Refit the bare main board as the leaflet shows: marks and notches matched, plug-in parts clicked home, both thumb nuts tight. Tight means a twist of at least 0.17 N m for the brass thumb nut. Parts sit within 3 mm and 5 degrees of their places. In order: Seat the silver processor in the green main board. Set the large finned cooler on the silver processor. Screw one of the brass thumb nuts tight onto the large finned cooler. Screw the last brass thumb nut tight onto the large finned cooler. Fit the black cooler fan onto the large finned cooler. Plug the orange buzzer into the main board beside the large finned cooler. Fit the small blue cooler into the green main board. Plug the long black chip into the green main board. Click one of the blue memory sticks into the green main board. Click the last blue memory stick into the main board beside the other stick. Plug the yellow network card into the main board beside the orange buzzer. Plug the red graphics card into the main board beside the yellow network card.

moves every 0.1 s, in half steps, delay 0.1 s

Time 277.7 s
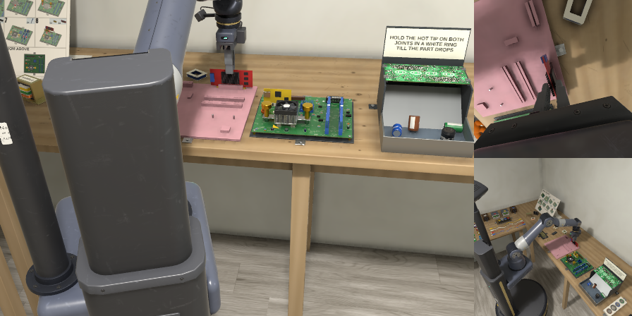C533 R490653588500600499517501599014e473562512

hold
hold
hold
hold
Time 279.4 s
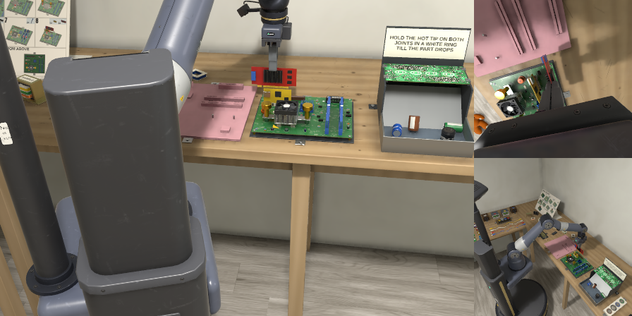C533 R524645570499600500517501599000e489554500

R535506479
R512508492
R503508497
R499504499
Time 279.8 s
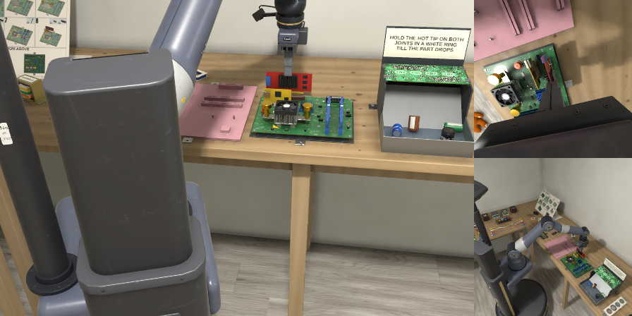C533 R529647567499600499517501599000e491555499

hold
hold
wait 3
R497498500
hold
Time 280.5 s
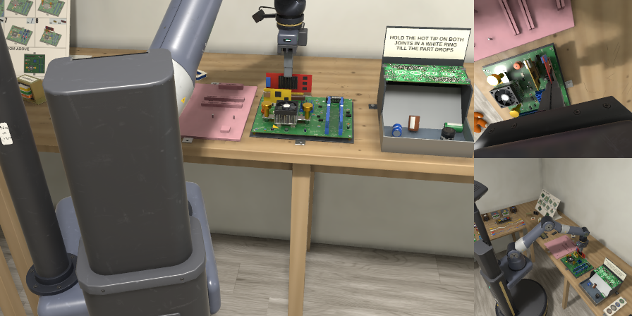C533 R529647567500600499517501599000e491555499

R499498499
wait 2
R499500499
R499504499
R499508499
R499508499
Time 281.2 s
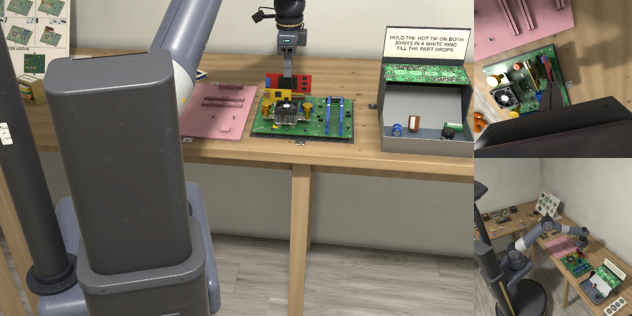C533 R528648567500600499517501599000e491556500

R499508499
R500510497
R500516497
R499524499
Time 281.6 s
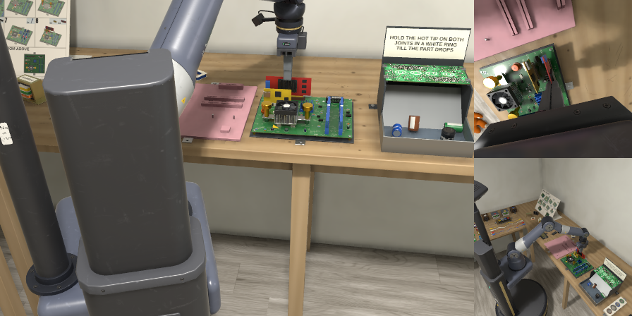C533 R529650567500600499517501599000e491556500

R499532499
R499542499
R497544497
R499540499
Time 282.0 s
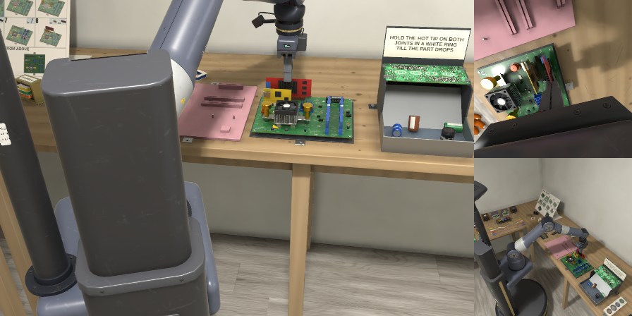C533 R529651567500600501517499599000e492557500

R499528499
R499514499
R499502499
R499494499
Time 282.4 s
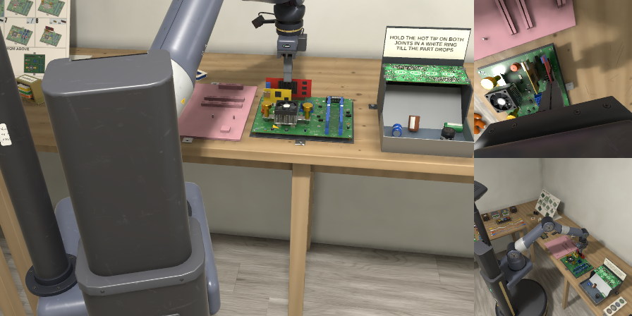C533 R529651567500600500517500599000e491557500

R499492499
hold
hold
R499498499
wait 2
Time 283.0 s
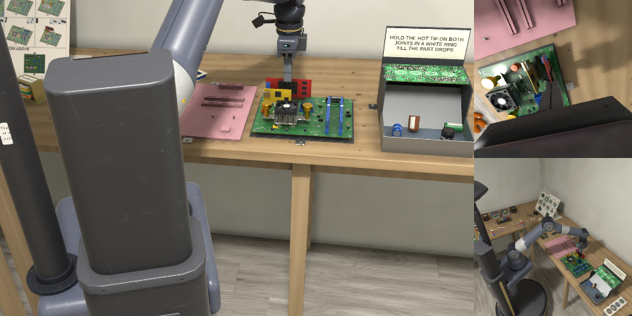C533 R529651567500600499517501599000e491556500

hold
R499498499500500500514
R499496499
R499494499
hold
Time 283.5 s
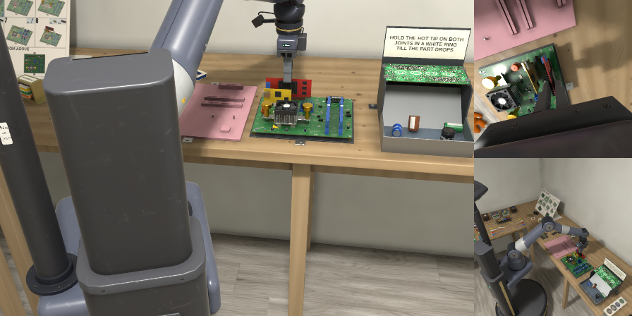C533 R529650567500600499517501599014e491556500

R499494499
R499486499
R498470491
R496444474
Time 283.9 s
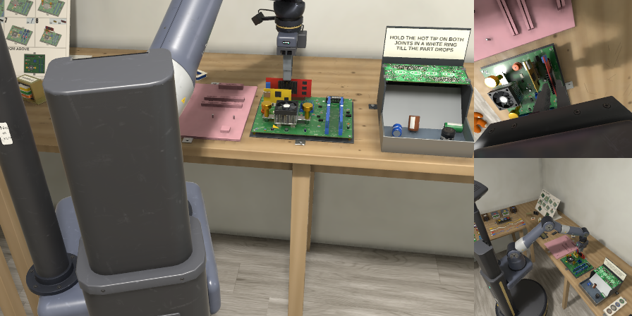C533 R528647567500600499517501599014e491555499

R493424453
R488422430
R487438426500500500526
R490462441
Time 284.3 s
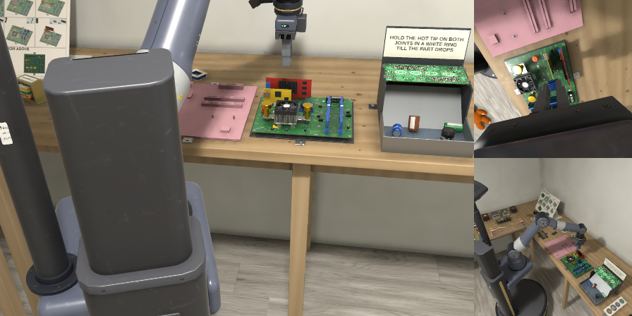C533 R526632554500600500517500599016e486542487

R495484467
R498496489
hold
hold
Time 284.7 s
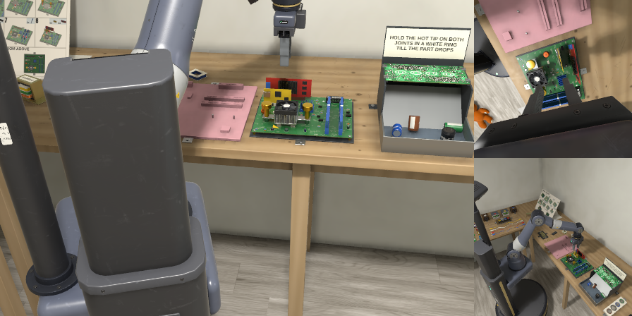C533 R526630550500600500517500599040e484539483

hold
hold
hold
hold
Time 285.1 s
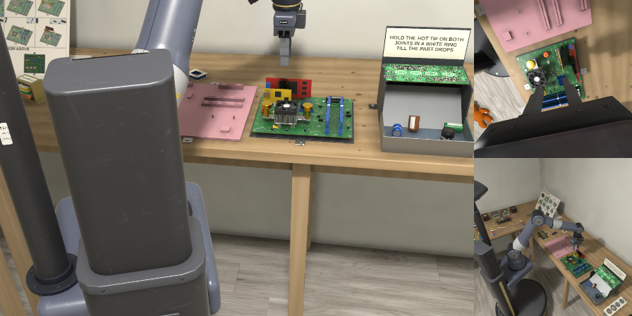C533 R526630550500600499517501599040e484539484

hold
hold
hold
hold
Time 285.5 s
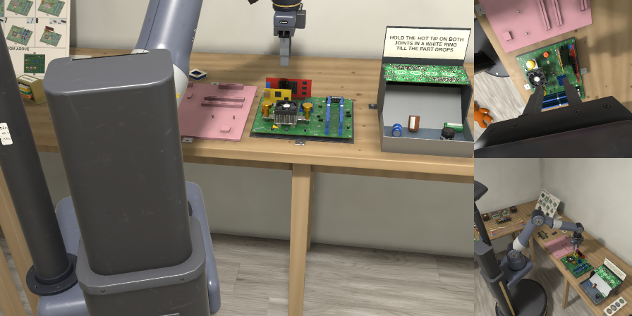C533 R526630550500600499517501599040e484539484

done
